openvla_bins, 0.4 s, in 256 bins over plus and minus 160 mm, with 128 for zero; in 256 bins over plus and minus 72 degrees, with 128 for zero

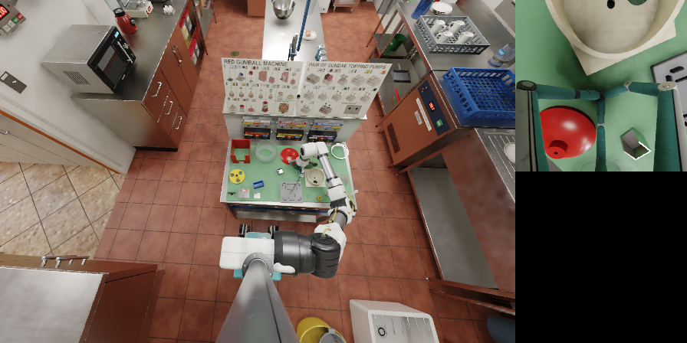R 290 -5 1248, 0 40 91, -82 52 -23, 9, tips 0 -10 167, 10 6 168, -10 6 168. Base. Camera 2024, 0 -40 -92

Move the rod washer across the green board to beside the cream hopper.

128 129 131 128 128 128 0 128 128 128 128 128 127 128 128 128 128 128 128
